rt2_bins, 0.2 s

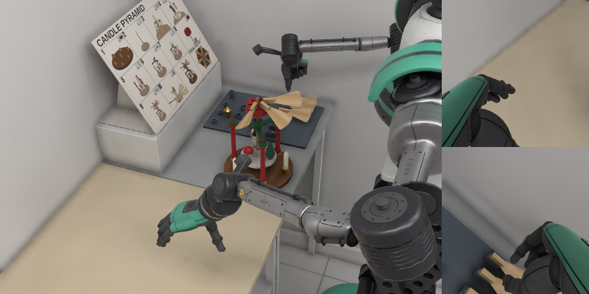R 416 -456 116, 0 0 -100, 9 -100 0, 8, tips 15 30 124, 16 64 125, 6 43 74, -10 41 66, -21 39 59. L 406 358 227, -1 0 -100, -100 0 1, 96, tips 15 12 123, 21 -106 124, 4 -106 125, -13 -107 122, -28 -104 102. Base. Camera 45 1028 1075, 31 -72 -62, -93 -35 -6

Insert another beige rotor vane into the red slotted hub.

0 127 108 107 129 128 109 233 128 128 128 128 128 128 128 128 128 128 128 128 128 128 128 128 128 128 128 128 128 0 128 128 128 128 128 128 128 128 128 128 128 128 128 128 128 128 128 128
